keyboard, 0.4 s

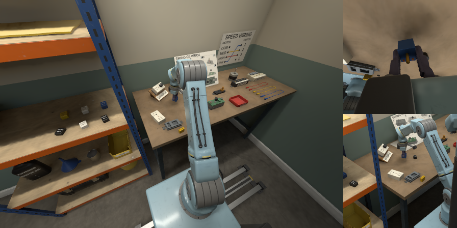R 23 533 691, -1 100 0, 50 1 86, 29. Camera 595, 0 71 70, 100 0 0

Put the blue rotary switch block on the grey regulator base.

> a1 r15 s24 e16 x11
